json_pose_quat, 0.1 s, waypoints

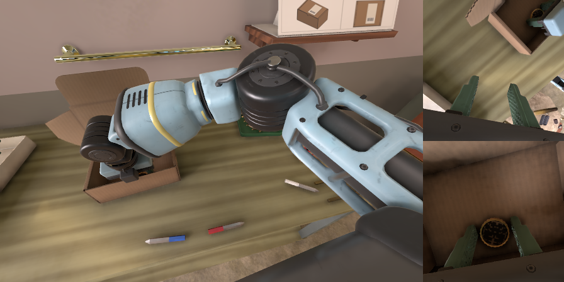R 530 111 17, 22 0 -98, 2 -100 0, 51. L 540 329 213, 0 -17 -98, -86 -51 9, 45. Base. Head -17 46. Camera 227 -24 430, 67 -20 -72, -29 -96 0
{"right": {"position": [0.530, 0.111, 0.017], "rotation": [0.001, -0.994, -0.011, -0.110], "gripper": 0.051}, "left": {"position": [0.540, 0.329, 0.213], "rotation": [0.075, 0.868, -0.489, 0.043], "gripper": 0.045}, "base": [0.000, 0.000, 0.000], "head": [-0.298, 0.801]}

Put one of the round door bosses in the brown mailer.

{"right": {"position": [0.530, 0.110, 0.049], "rotation": [0.004, -0.994, -0.012, -0.108]}, "left": {"position": [0.540, 0.330, 0.212]}, "head": [-0.300, 0.798]}
